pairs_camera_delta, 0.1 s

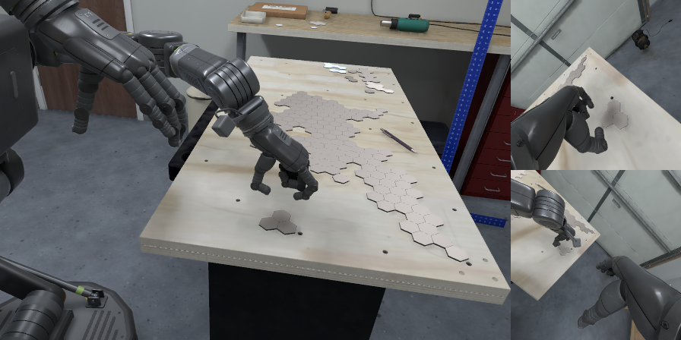R -154 -53 464, -5 85 52, 100 4 3, 96, tips 15 -12 123, 21 106 124, 4 106 125, -13 107 122, -28 104 102. L 48 51 704, -5 85 53, -97 -18 19, 26, tips 16 -18 107, 16 -75 107, 6 -44 74, -10 -40 66, -22 -39 60. Camera 1308, 5 -85 -52

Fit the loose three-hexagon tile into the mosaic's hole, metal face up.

R: position x=+0 y=+0 z=+0 rotation rx=-0.1 ry=+0.1 rz=-0.1 | L: position x=+5 y=+18 z=+2 rotation rx=-0.2 ry=+1.6 rz=+0.3 grip=+1 thumb thumb_x=+0 thumb_y=+0 thumb_z=+0 index index_x=+0 index_y=+0 index_z=+0 middle middle_x=+0 middle_y=+0 middle_z=+0 ring ring_x=+0 ring_y=+0 ring_z=+0 little little_x=+1 little_y=+0 little_z=+0
